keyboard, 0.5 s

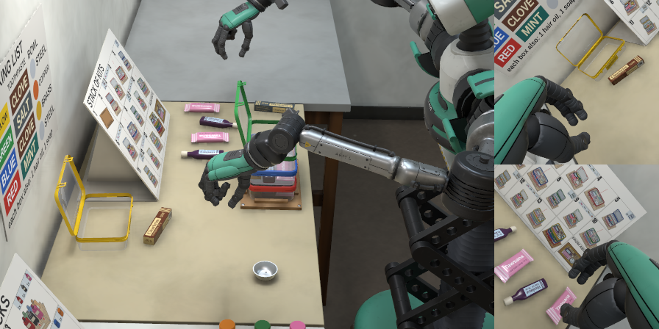R -26 871 1926, -8 100 -2, -94 -8 -33, 34, tips 15 23 124, 24 72 125, 7 72 125, -10 40 66, -21 39 59. L -31 870 1243, -9 99 5, 94 10 -32, 15, tips 15 -32 124, 24 -62 125, 7 -62 125, -10 -40 66, -22 -39 59. Base. Camera 1075, 1 54 84, 100 -1 0

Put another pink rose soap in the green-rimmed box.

B 32 -90 0.1
